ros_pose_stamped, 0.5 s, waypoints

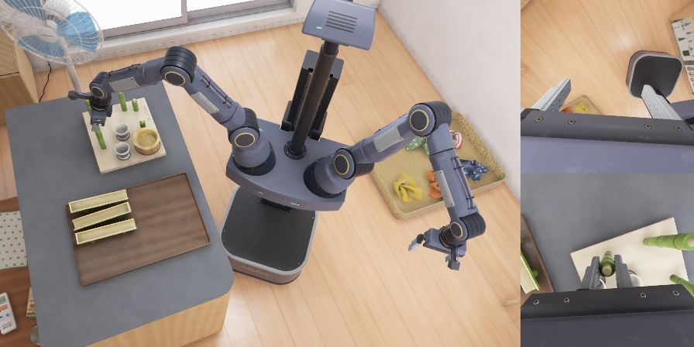R 160 -729 169, 14 -28 -95, -90 -43 0, 21. L 306 497 275, 0 0 -100, 0 -100 0, 110. Camera 938 -37 1509, -51 -4 -86, -27 95 12
right_pose: {position: {x: 0.1597, y: -0.7288, z: 0.1689}, orientation: {x: 0.836, y: -0.525, z: 0.133, w: 0.082}}
right_gripper: {position: 0.0209}
left_pose: {position: {x: 0.3062, y: 0.4971, z: 0.2750}, orientation: {x: 1.000, y: 0.000, z: -0.001, w: 0.000}}
left_gripper: {position: 0.1100}

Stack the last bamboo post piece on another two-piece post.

right_pose: {position: {x: 0.1591, y: -0.7286, z: 0.1692}, orientation: {x: 0.836, y: -0.525, z: 0.133, w: 0.082}}
right_gripper: {position: 0.0380}
left_pose: {position: {x: 0.3063, y: 0.4972, z: 0.2750}, orientation: {x: 1.000, y: 0.000, z: -0.001, w: 0.001}}
